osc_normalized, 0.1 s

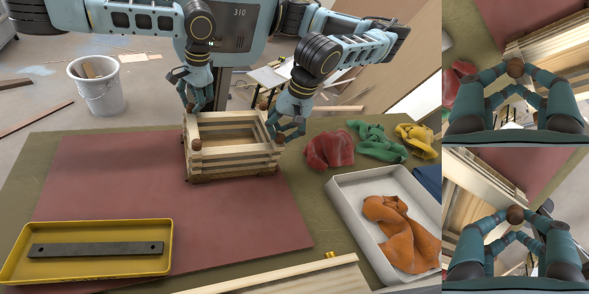R 300 -103 159, 0 -1 -100, -80 -61 0, 18, tips 18 -18 131, 19 17 131, -19 7 127, -19 -5 127. L 429 120 158, 1 0 -100, -37 -93 -1, 19, tips 19 18 130, 19 -17 131, -19 -5 127, -19 6 127. Base. Camera 790 -162 551, -62 20 -76, 17 98 12

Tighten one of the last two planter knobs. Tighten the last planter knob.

[0.025, 0.002, 0.000, 0.003, 0.000, -0.342, 0.94, 0.000, 0.000, 0.000, 0.000, 0.000, 0.000, 0.000, 0.000, 0.000, 0.000, 0.000, 0.000, 0.019, 0.014, 0.000, -0.005, 0.000, -0.341, 0.93, 0.000, 0.000, 0.000, 0.000, 0.000, 0.000, 0.000, 0.000, 0.000, 0.000, 0.000, 0.000, 0.000, 0.000, 0.000]
